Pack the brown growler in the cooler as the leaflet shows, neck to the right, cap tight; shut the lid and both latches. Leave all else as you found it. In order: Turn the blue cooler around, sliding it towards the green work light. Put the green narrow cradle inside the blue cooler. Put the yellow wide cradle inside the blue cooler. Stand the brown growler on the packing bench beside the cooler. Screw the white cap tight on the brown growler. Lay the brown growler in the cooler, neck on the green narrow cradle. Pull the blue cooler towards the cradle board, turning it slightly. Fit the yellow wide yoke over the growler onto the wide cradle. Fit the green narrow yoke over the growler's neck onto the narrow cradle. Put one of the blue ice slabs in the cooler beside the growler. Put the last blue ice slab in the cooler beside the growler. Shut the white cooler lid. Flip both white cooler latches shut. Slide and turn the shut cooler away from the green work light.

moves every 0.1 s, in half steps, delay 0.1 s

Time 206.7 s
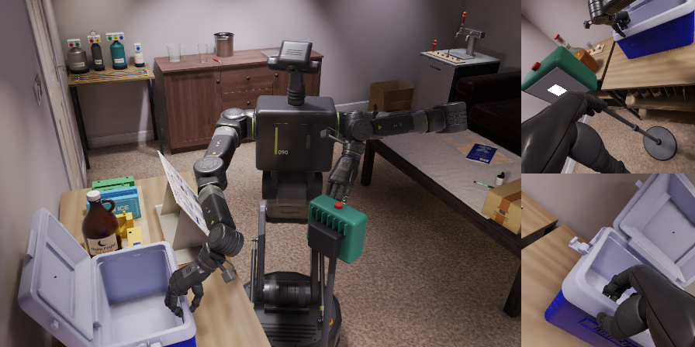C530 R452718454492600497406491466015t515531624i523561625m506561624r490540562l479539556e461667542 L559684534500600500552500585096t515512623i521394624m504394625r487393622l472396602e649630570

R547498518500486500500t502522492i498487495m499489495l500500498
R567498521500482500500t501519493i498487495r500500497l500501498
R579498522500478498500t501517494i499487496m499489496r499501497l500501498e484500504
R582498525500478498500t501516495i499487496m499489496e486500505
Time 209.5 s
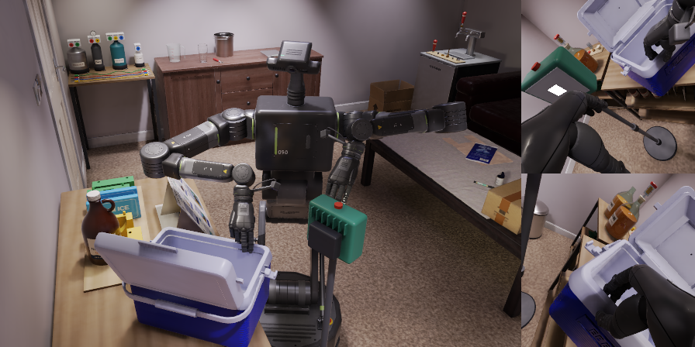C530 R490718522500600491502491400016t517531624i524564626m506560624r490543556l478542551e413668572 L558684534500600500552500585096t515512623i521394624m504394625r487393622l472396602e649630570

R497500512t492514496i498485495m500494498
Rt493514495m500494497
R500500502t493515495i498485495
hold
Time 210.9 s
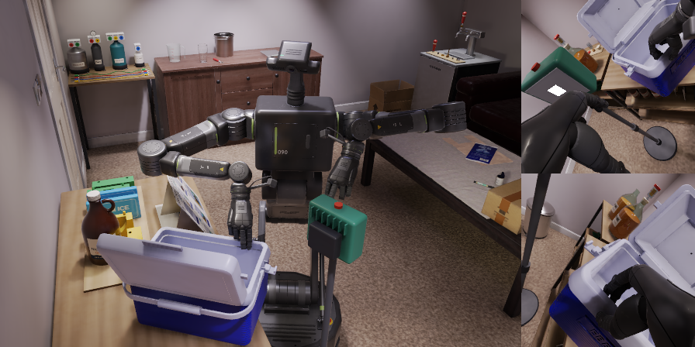C530 R489718523500600491503491400016t516531624i524564626m506560624r490543556l478542551e412668573 L558684534500600500552500585096t515512623i523394624m506394625r490460570l479461564e649630570

Rt498504499i500496499m500499500 Lt500492501i501511501m500508500
Rt500499500i500501500m500501500 Lt500489501i500514501m500512500
Rt500499500i500501500 Lt500488501i500512500m500512500
Rt500498500i500502500m500502500 Lt500488500i500511500m500512500
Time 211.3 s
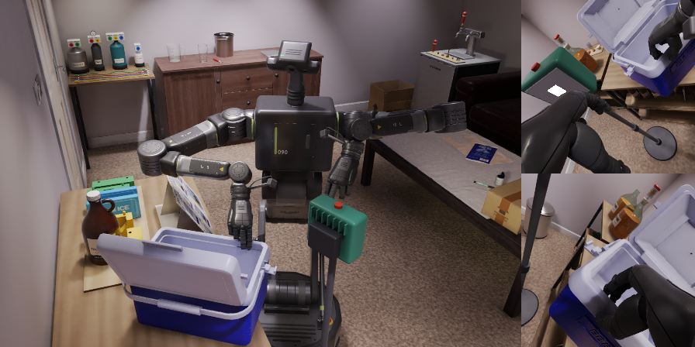C530 R489718523501600491504491400019t517529624i524566626m506561624r490543556l478542551e412668573 L558684534500600500552500585079t515501624i524409626m506405625r490460566l479461559e649630570

Rt500498500i500502500m500502500 Lt500488500i500511500m500512500
Rt499494500i500506499m500507500r500499501l500499501 Lt500488500i500510500m500512500
Rt499489500i500511499m500512500r500500503 Lt500490500i500505500m500506500
Rt499492500i500508499r500499504l501498505 Lt500496500i500503500m500505500
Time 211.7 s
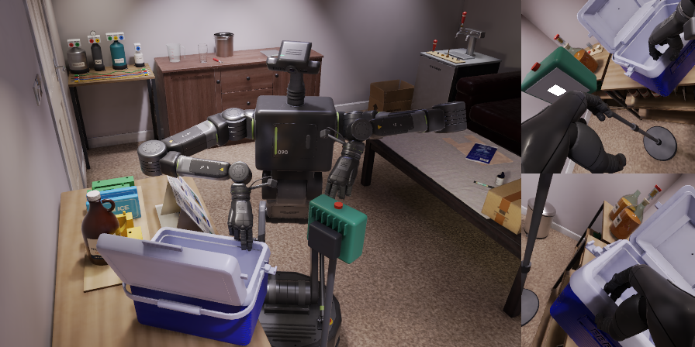C530 R490718523501600491504491400032t516523624i524572625m506568624r490543557l478541551e412668573 L558684534500600500552500585052t515487625i524421626m506419625r490460566l479461559e649630570

Ri500504500m500507501r500498507l501499503 Lt500497500m500503500
Rl501499506 Lt500499500i500502500m500502500
Ri500499500r500500503l500499504 Lt500492499i500505499m500504499r500500498l500500499
R500496500r500500502l500499504 L500496500t500499500i500501500m500501500r500500499l500501500
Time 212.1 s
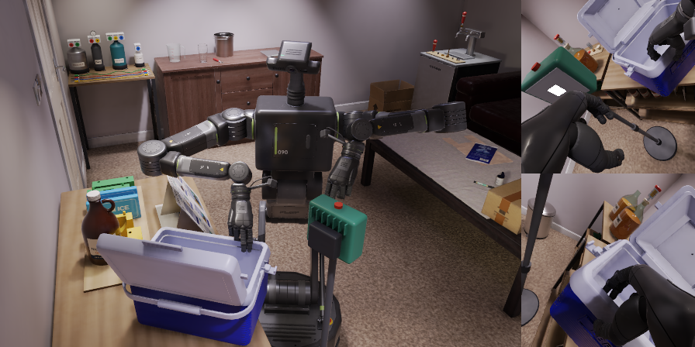C530 R490718523501600491504491400042t515519624i524576625m506575625r490541564l479539557e412668573 L558684534500600500552500585045t515483624i524424625m506422625r490460566l479461559e649630570

R500484502r500500502l500500502 L496476499500496500500i500499500r500500501
R499470504 L488454497500492502500r500500501l500500501
R500452506e499470498 L471438493498484501500
R500434506 L456436487496478501500
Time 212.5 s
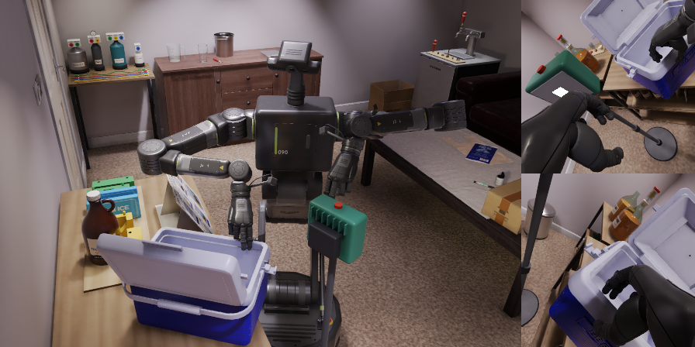C530 R490714523501600491504491400041t515519624i524575625m506575625r490541565l479539559e411665573 L557678533499600500549501587045t515484624i524423625m506423625r490460566l478461560e646626569

R499406506 L436448482496472501500
R497388505502500500500 L423468477496470501500e403438457
R486378499508500502500 L416494475496470501500e392446454
R473384491514502501500 L418516475496470501500e388462453
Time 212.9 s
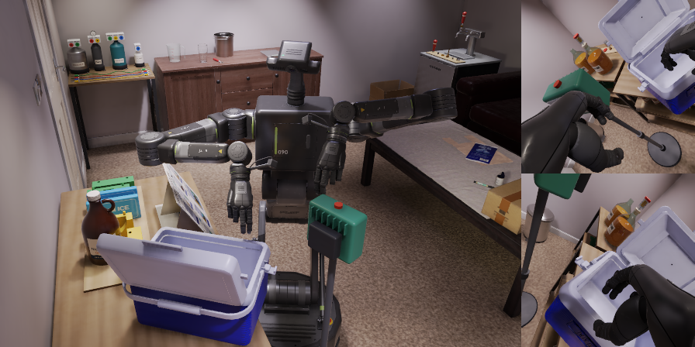C530 R488692524500600493504493400041t515519624i524575625m506575625r490541566l479539559e411655573 L541670528499600496528504596046t515484625i524423625m506423625r490460566l478461560e628614561

R445404480523502500500 L425538477495472503500e392480454
R418434471529502499500 L435552480496474501500
R402482465533502500500 L446566484496478501500
R400528465533502502500 L455574489496480501500
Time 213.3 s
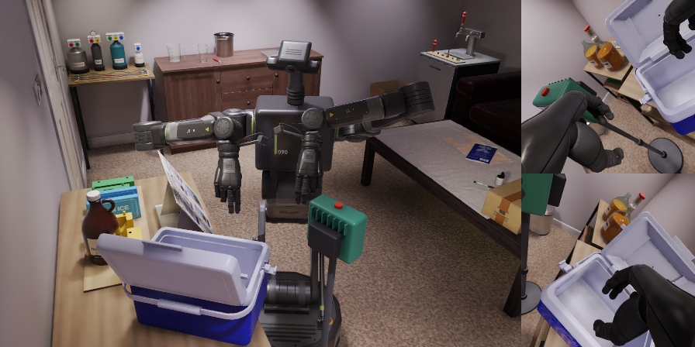C530 R474678519500599511503511401041t515519624i524575625m506575625r490541566l479539559e408649578 L527680524500600494510506599046t515484625i524423625m506423625r490460566l478461560e607612552

R417572471528502503500 L469582492496484501500
R441592479520502501500 L481582493498488501500
R467592490514502501500e491528510 L490572498498492501500e456532477
R484578496508502502500e496520507 L496556501498494501500e467524484
